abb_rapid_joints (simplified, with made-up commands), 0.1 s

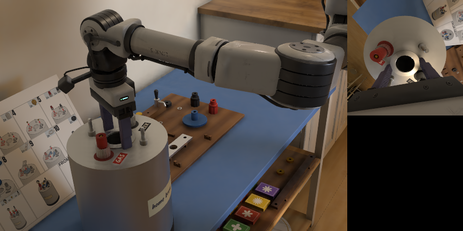R joints -86 99 86 95 81 94 115, 657 332 273, -1 1 -100, 83 -56 -1, 73. Torso joints 631. Base. Camera 215 1001 776, 36 -78 -51, -92 -39 -5
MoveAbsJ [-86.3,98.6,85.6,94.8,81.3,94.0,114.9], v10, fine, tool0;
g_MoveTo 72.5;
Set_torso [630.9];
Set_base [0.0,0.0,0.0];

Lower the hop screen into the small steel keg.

MoveAbsJ [-86.4,98.5,85.7,94.9,81.5,93.7,114.8], v20, fine, tool0;
g_MoveTo 82.5;
Set_base [-0.2,0.1,0.0];
